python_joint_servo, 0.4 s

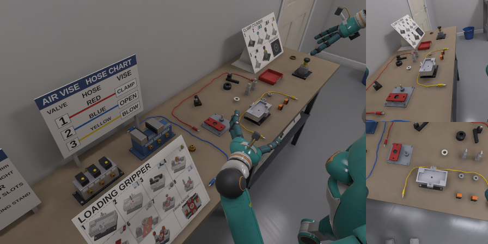R joints 96 135 -30 122 -60 84 -56, 328 -393 444, 68 -3 -73, -8 -100 -3, 126, tips 0 -75 146, 12 74 147, -12 74 147. L joints 58 40 6 108 -63 77 -138, 444 86 355, -5 -100 -7, -95 7 -29, 126, tips 0 75 145, 12 -74 147, -12 -74 147. Torso joints 446. Base. Camera 409 676 884, 32 -67 -67, -90 -43 -1
right.servo_j([1.675, 2.359, -0.523, 2.125, -1.043, 1.459, -0.974])
right.gripper.move(0.126)
right.move_thumb(0.000, -0.075, 0.146)
right.move_index(0.012, 0.074, 0.147)
right.move_middle(-0.012, 0.074, 0.147)
left.servo_j([1.018, 0.694, 0.097, 1.877, -1.093, 1.337, -2.415])
left.gripper.move(0.126)
left.move_thumb(0.000, 0.075, 0.145)
left.move_index(0.012, -0.074, 0.147)
left.move_middle(-0.012, -0.074, 0.147)
torso.move(0.446)
base.move(0.000, 0.000, 0.000)

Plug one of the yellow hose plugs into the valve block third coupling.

right.servo_j([1.678, 2.362, -0.527, 2.125, -1.042, 1.458, -0.978])
left.servo_j([1.019, 0.694, 0.096, 1.879, -1.094, 1.335, -2.413])
base.move(-0.017, -0.059, -0.036)
